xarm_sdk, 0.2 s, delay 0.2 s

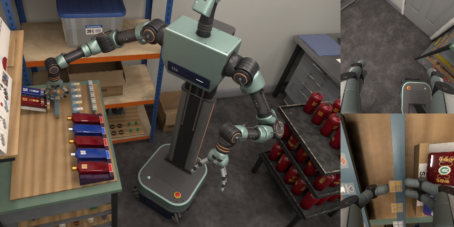R 345 -688 44, 1 -2 -100, 75 -67 2, 29, tips 0 -24 129, 12 22 130, -12 22 130. L 421 309 212, 43 0 -90, 0 -100 0, 126, tips 0 75 145, 12 -74 147, -12 -74 147. Base. Camera 1209 422 1331, -65 -29 -71, -52 85 13
right.set_servo_cartesian([344.9, -688.0, 43.8, 178.9, 0.2, 48.3])
right.set_gripper_position(196)
right.move_thumb(0.0, -24.2, 129.0)
right.move_index(11.5, 21.9, 130.0)
right.move_middle(-11.5, 22.0, 130.2)
left.set_servo_cartesian([421.3, 309.3, 212.4, 179.9, -25.7, 0.2])
left.set_gripper_position(850)
left.move_thumb(0.0, 75.1, 145.4)
left.move_index(11.5, -74.1, 146.5)
left.move_middle(-11.5, -74.1, 146.5)
base.move(0.0, 0.0, 0.0)

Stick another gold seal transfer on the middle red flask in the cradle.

right.set_servo_cartesian([348.0, -689.2, 43.9, 179.4, 0.2, 48.3])
right.set_gripper_position(167)
right.move_thumb(0.0, -22.4, 128.8)
right.move_index(11.5, 19.8, 129.8)
right.move_middle(-11.5, 19.6, 129.9)
left.set_servo_cartesian([421.1, 309.2, 212.5, 179.9, -25.7, 0.2])
base.move(0.0, -0.1, 0.0)
